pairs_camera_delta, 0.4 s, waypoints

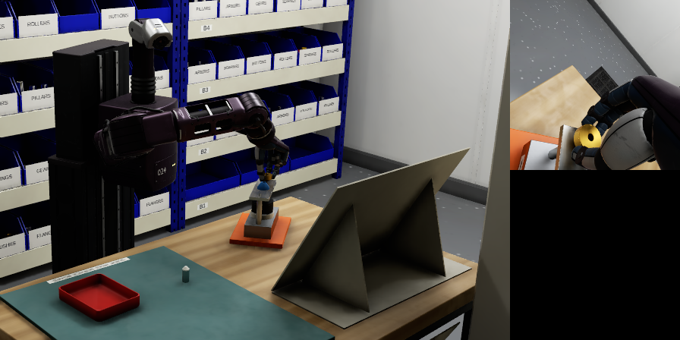R 28 12 1991, -3 95 32, 55 -25 80, 18, tips 15 23 104, 20 54 105, 5 54 105, -8 35 48, -18 35 43. Base. Camera 759, 4 -95 -31

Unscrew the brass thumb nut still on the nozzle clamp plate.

position x=+0 y=+0 z=+1 rotation rx=-0.3 ry=+0.6 rz=+0.7 grip=-14 thumb thumb_x=-1 thumb_y=+4 thumb_z=-1 index index_x=+0 index_y=-2 index_z=-1 middle middle_x=+0 middle_y=-2 middle_z=-1 ring ring_x=+0 ring_y=+0 ring_z=+0 little little_x=+0 little_y=+0 little_z=-1 | base forward=+0 left=+0 turn_left=+0.0
